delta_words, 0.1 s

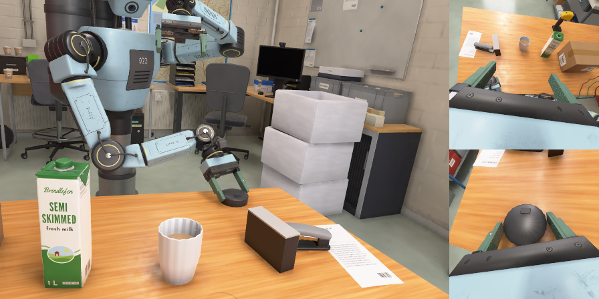R 66 421 955, 51 65 -56, -75 2 -66, 89. L -117 15 970, 14 64 -75, -98 0 -18, 110. Camera 445, 3 29 96, 100 -9 0

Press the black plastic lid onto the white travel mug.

R right 0 close 3 L right 0
